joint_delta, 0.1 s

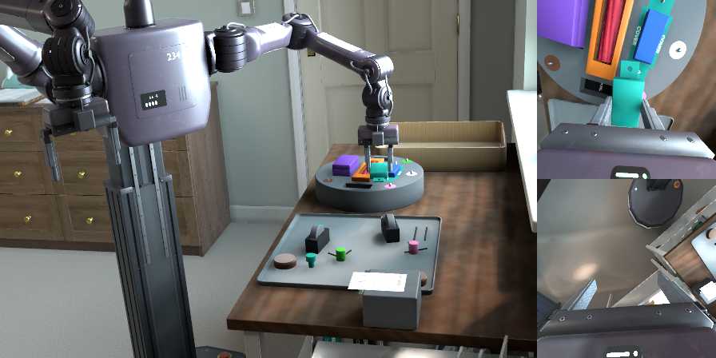R joints -10 134 22 118 -72 41 138, 399 -314 400, 0 0 -100, 0 100 0, 110. L joints 85 109 -105 98 -70 -1 32, 254 582 127, 0 -1 -100, 73 69 0, 49. Torso joints 758. Base. Camera 1628 -737 778, -78 53 -33, 58 81 -9

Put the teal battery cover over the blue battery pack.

R500500500500500500500500 L471510513428515529373490 B500500500
